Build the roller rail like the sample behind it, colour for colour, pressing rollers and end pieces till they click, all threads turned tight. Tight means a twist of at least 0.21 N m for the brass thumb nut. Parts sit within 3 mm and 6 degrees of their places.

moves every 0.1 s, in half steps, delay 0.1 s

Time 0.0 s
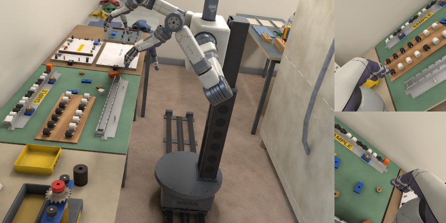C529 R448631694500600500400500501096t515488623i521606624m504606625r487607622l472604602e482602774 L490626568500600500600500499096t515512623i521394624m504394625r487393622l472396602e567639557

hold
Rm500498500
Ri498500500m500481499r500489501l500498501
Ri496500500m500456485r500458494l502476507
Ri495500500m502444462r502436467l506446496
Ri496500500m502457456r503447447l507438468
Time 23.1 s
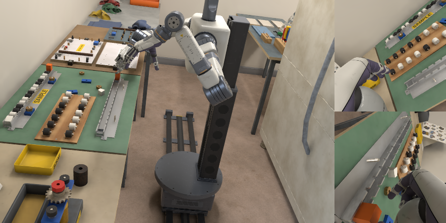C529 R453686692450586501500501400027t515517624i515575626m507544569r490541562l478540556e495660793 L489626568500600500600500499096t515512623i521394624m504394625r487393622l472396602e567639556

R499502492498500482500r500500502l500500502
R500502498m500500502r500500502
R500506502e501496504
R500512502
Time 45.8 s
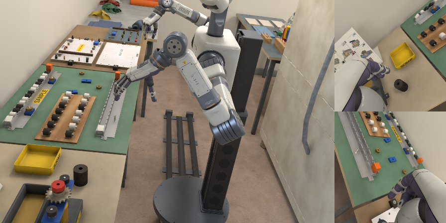C529 R491648739500600500423500437025t515519624i515575625m506543574r490540566l479539559e583629767 L489626500500600500600500499096t515512623i521394624m504394625r487393622l472396602e566639488

hold
Le488510502
Le480516503
Le478518503
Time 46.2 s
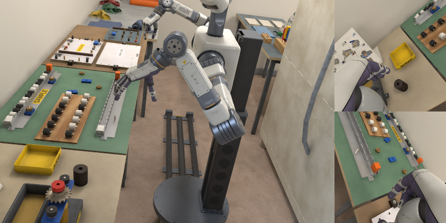C529 R491648739500600500423500437025t515519624i515575625m506543574r490540566l479539559e583628767 L489626500500600500600500499096t515512623i521394624m504394625r487393622l472396602e564641488

Le480516503
Le480514503
Le478516503
Le476516503
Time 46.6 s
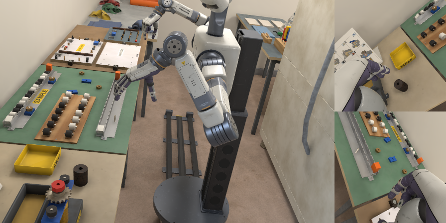C529 R491648739500600500423500437025t515519624i515575625m506543574r490540566l479539559e583628767 L489626500500600500600500499096t515512623i521394624m504394625r487393622l472396602e559644489

hold
hold
hold
hold
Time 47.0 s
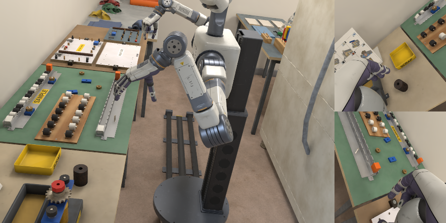C529 R491648739500600500423500437025t515519624i515575625m506543574r490540566l479539559e583629767 L489626500500600500600500499096t515512623i521394624m504394625r487393622l472396602e557645489

Li499500500m500504500
Li498500500m500524497r500516501l500505502
Li496500500m501551480r500543492l502529507
Li495500500m502556456r502563465l506558492
Lm502536456r503550448l507559464
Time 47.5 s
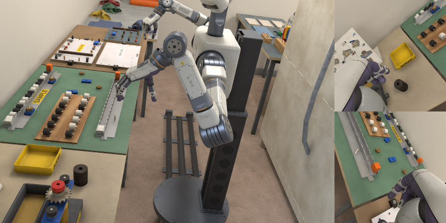C529 R491648739500600500423500437025t515519624i515575625m506543574r490540566l479539559e583629767 L489626500500600500600500499084t515512623i518395624m505432616r487423619l473413608e558645489

Lm501514472r503524456l505535455
Lm501503491r501504478l501508466
Lm500501495l500500485
Lt500497501i500503501m500500496r500500496l501500494
